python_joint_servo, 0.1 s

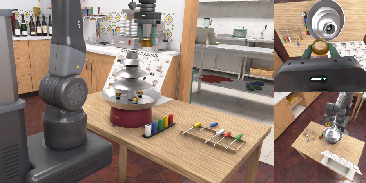R joints -8 12 80 0 86 7, 473 -8 1125, 4 0 -100, -3 100 0, 56. Torso joints 399. Base. Camera -366 -697 1219, 72 63 -29, 67 -75 3
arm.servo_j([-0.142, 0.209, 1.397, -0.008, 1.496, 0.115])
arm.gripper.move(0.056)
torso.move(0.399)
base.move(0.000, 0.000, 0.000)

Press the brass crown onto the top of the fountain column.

arm.servo_j([-0.232, 0.148, 1.456, -0.004, 1.528, 0.167])
arm.gripper.move(0.046)
